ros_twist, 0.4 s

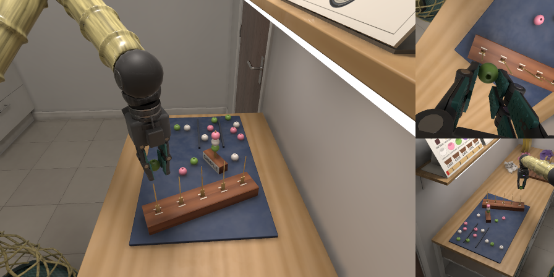R 241 -673 242, 0 0 -100, 72 -69 1, 27. Base. Camera -141 -918 647, 77 23 -59, 29 -96 0

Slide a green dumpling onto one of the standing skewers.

twist: {linear: {x: -0.021, y: 0.003, z: -0.010}, angular: {x: 0.00, y: 0.00, z: 0.00}}
gripper: {position: 0.019}
cmd_vel: {linear: {x: 0.000, y: 0.000}, angular: {z: 0.000}}
